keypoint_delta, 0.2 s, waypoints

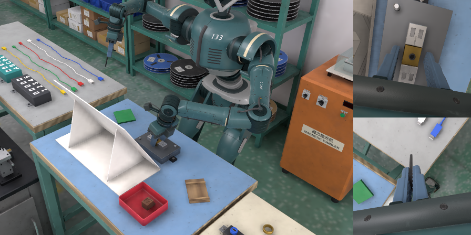R -299 780 1621, -23 97 -10, -1 10 100, 5. L -50 912 1136, -23 94 24, 72 -1 70, 41. Base. Camera 956, 1 58 82, 100 -2 0

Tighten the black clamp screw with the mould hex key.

R505500489502501506501499496 L500489500503501503497501497 B500500500
